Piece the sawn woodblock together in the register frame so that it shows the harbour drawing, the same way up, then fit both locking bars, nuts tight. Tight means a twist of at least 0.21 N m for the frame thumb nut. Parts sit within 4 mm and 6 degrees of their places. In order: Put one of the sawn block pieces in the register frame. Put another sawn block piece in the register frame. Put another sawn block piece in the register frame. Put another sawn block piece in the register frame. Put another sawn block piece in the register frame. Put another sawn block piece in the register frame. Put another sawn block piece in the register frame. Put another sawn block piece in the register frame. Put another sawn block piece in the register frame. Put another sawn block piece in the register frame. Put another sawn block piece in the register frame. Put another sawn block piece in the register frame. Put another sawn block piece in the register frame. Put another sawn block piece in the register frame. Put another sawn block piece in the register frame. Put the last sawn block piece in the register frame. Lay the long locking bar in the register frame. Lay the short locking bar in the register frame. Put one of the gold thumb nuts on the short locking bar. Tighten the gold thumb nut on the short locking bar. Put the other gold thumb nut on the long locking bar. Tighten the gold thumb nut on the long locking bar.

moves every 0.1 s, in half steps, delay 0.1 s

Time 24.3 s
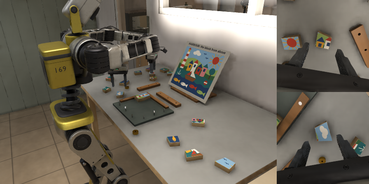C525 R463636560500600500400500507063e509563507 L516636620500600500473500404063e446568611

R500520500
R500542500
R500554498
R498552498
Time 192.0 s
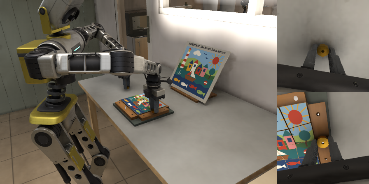C525 R512643495500600500546500411025e482561435 L472651587500600500453500412027e423564629

R498502500500618500500
R498500500500618500500
R498500500500618500500
R498500500500610500500
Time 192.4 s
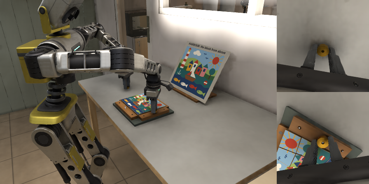C525 R512643495500600500462500407025e482559436 L472651587500600500453500412027e423564629

R500500500500572500500
R502500498500530500500
hold
hold
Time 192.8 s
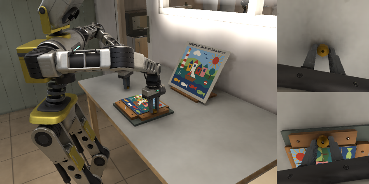C525 R511643495500600500421500438027e482558436 L472651587500600500453500412027e423564629

R500500498500504500510 L500478500500500500508
R500500498498502500508 L500454496500498500500
R500494500 L500434476500486500500
R502484500 L503430447500474500500
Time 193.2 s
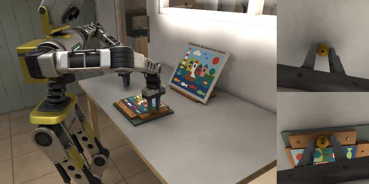C525 R511644495500600500421500439035e482558436 L472646587500600500453500412028e421562629

R505470491 L503452411500458500500
R509462475 L504478383500444500500
R522470443e492476457 L505490371500436500500e627538465
R532480416e486482439 L505492369498434500500
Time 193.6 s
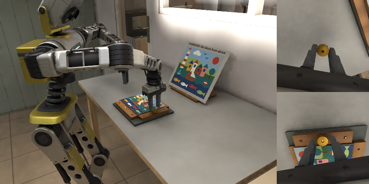C525 R512638492500600499421500439035e481555434 L473636569500600500481500402028e432566627

R536488404e483490435 L507490369500434500500
R535490410 L502492367498434500500
R527494431 L505492369498434500500
R517494454 L505492369498436500500
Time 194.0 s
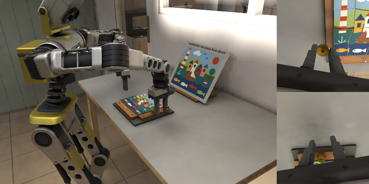C525 R520635474500600500421500439035e478552421 L474634541500600501528501404028e461574612

R508496477 L503492375498438500500
R503498494 L503492389498444500500
L502494419498458500500
L501496448500474498500
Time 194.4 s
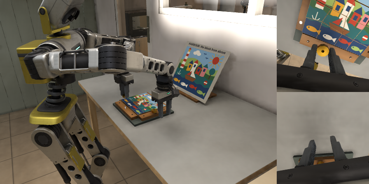C525 R522634467500600500421500439035e477552418 L475632515500600500567501426028e479581587

L501498474500486498500e511498475
hold
hold
L500500500
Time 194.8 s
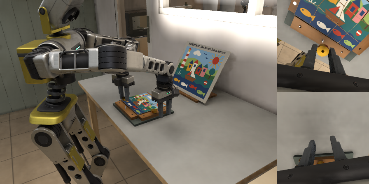C525 R522634467500600500421500439035e477552418 L475632508500600500576500435028e483581579

hold
hold
L500518502500500500492
L500536502
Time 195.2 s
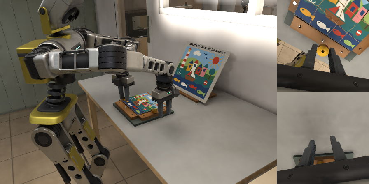C525 R522634467500600499421500439035e477552418 L475632508500600500576500435028e483581579

L500542502
L500536500
L500524500
L500514500
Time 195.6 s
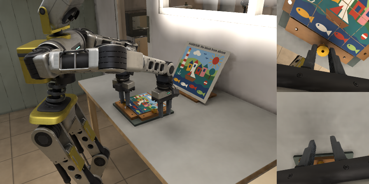C525 R522634468500600499421500439035e477552418 L475640508500600500576500435027e481585580

L500510500
L500512500
L500510500
L500506500
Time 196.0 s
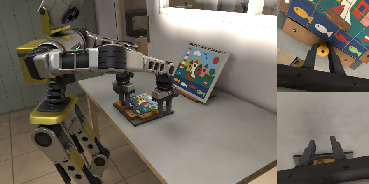C525 R522634468500600499421500439035e477552418 L475643508500600500576500435027e480587580

hold
hold
L500502498500546500490
L500502498500594500500e510476497
